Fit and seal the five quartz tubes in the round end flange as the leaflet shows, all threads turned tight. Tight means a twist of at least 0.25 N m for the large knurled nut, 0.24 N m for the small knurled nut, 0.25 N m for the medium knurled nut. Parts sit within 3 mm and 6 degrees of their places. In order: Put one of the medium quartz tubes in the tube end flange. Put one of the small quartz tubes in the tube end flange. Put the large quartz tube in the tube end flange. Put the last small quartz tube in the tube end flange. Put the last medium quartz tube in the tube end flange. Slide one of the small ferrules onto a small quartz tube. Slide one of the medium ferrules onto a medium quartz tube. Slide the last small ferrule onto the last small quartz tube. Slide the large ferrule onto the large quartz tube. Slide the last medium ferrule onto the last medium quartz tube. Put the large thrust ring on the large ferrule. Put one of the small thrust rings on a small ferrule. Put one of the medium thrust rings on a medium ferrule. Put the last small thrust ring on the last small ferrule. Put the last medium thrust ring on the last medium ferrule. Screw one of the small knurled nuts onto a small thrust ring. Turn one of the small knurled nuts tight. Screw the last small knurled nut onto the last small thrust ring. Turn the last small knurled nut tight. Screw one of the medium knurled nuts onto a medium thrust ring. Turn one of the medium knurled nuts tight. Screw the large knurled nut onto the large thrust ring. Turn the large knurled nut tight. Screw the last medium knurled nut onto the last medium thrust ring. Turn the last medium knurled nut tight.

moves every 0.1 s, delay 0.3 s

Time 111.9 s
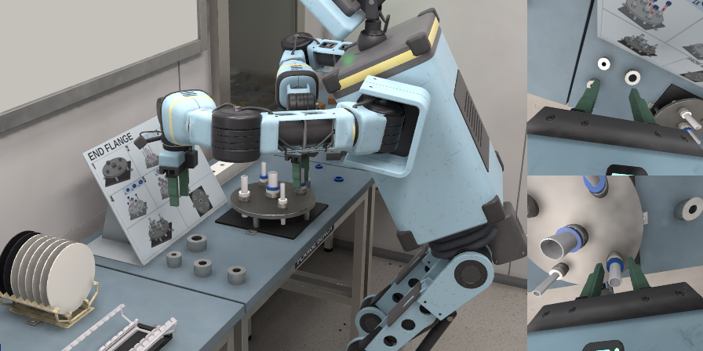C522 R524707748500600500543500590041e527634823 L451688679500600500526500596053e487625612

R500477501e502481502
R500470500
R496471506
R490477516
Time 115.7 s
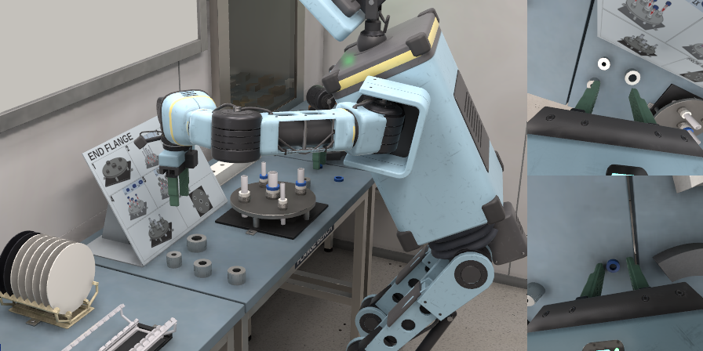C522 R544726831500600501543500590033e609638855 L451688679500600500526500596053e487625612

R500500499499500500494
hold
R500500500500500500500
hold
R500498500
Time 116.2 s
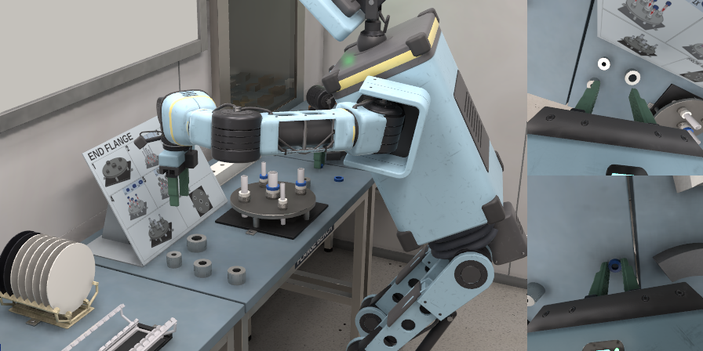C522 R544726831500600500543500590022e609638855 L451688679500600500526500596053e487625612

R499491498
R498483495
R495476482
R492473469
R489475460e472496505
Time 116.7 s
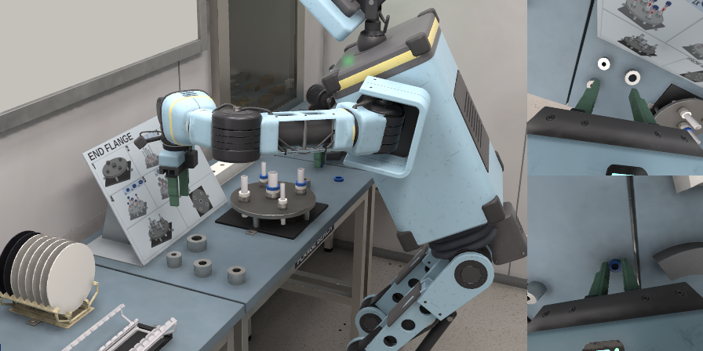C522 R544724830500600500543500590022e609638855 L451688679500600500526500596053e487625612

R487478455e461494504
R486479454e454493502
R487481453500500499500e447493499
R487481452e444491496
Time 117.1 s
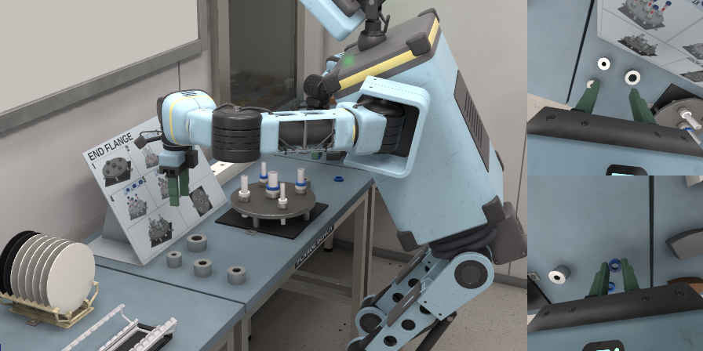C522 R541714818500600500543500590022e604637856 L451688679500600500526500596053e487625612

R487481452e442490491
R486481453e442489486
R486480453e442488481
R486481453e443488475
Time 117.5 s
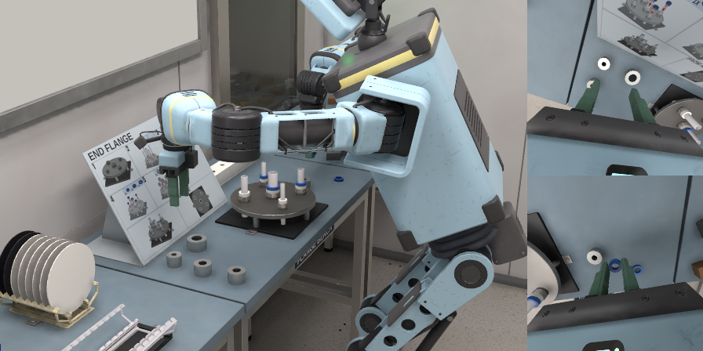C522 R534705798500600501543499590022e581633856 L451688679500600500526500596053e487625612

R486483453e445487469
R486485452500500499500e447489466
R485487452e451490462
R485490450e454491457
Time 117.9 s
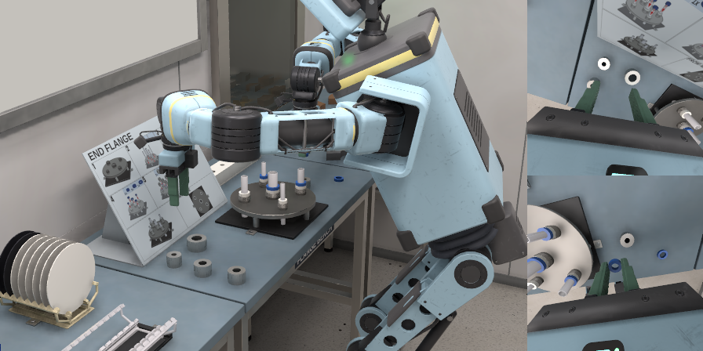C522 R528696777499600500543500590022e556628847 L451688679500600500526500596053e487625612

R484491449e459492455
R485496450e464497454
R485499450e468501452
R486505451e472505452
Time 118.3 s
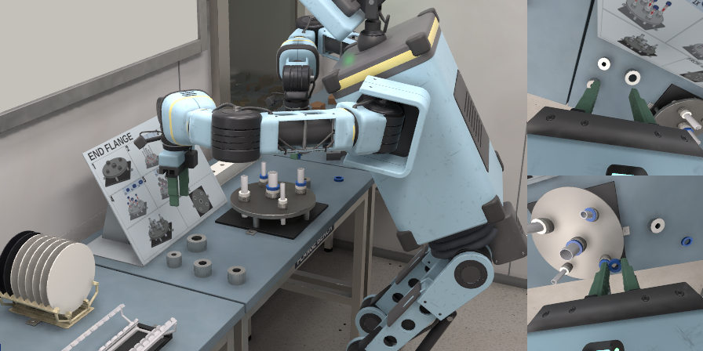C522 R521690756500600501543499590022e533623830 L451688679500600500526500596053e487625612

R486507455e478506455
R489508467e486506467
R494510479e492506480
R497507491
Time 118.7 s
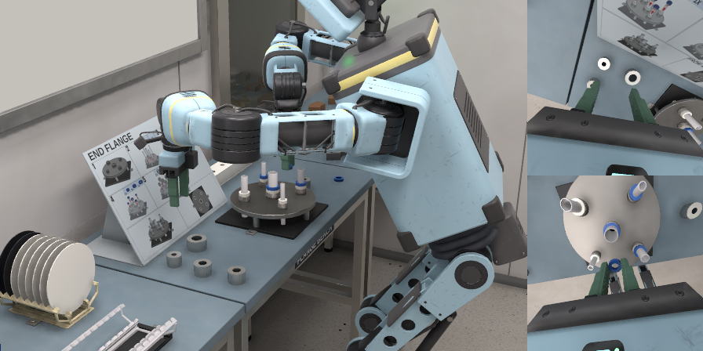C522 R514690734501600501543499590022e519623809 L451688679500600500526500596053e487626612

R499503498
hold
hold
hold
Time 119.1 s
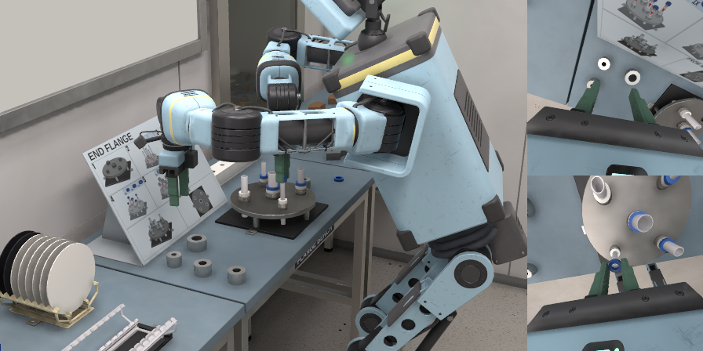C522 R511694723500600500543500590022e515625799 L451688679500600500526500596053e487625612

R500501500
R500503500
R500505500
R500507500
R500510500
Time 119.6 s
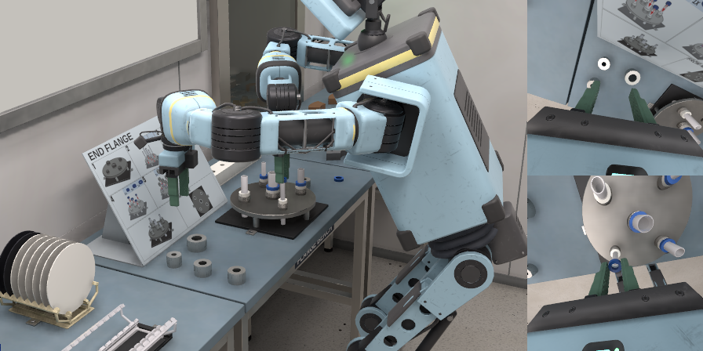C522 R511694724500600500543500590022e515625799 L451688679500600500526500596053e487625612

R501513500
R501517500
R501518500
R500517499
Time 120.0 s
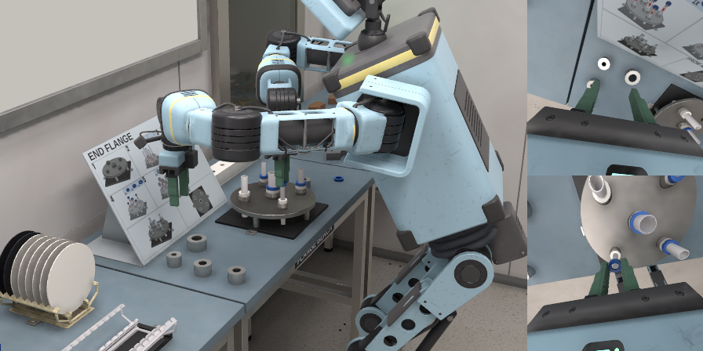C522 R511697724500600500543500590022e514627799 L451688679500600500526500596053e487625612

R500516500
R500509500
R500503500
hold
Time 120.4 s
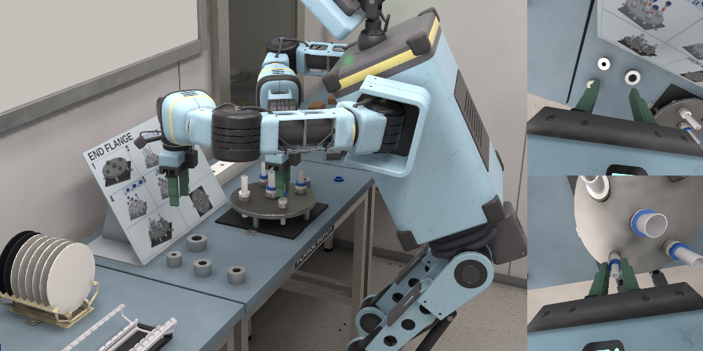C522 R511704724500600500543500590022e514632798 L451688679500600500526500596053e487625612

hold
hold
R500501500500500500513
hold
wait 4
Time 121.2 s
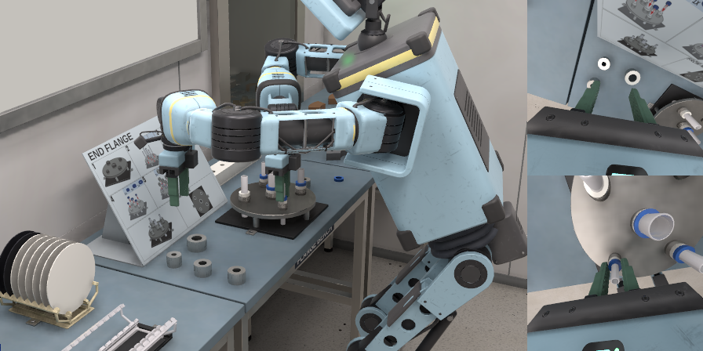C522 R511707724500600500543500590022e514633798 L451688679500600500526500596053e487625612

R500495500
R500487500
R499478500
R500470500
